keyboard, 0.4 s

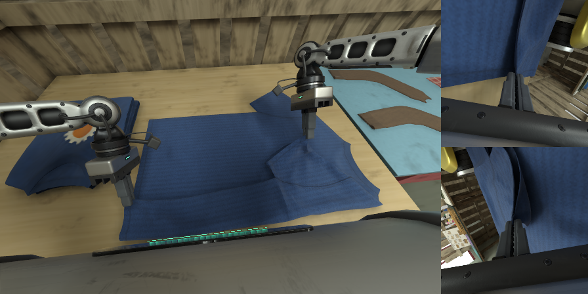R 256 340 261, 8 67 -74, -7 74 67, 2. L -225 372 86, 7 75 -65, 8 -66 -75, 2. Base. Head -6 57. Camera 1211, 0 84 54, 100 0 0

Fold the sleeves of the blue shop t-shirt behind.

R> a1 f22 w5 k1 x2 L> f7 w2 k2 x2
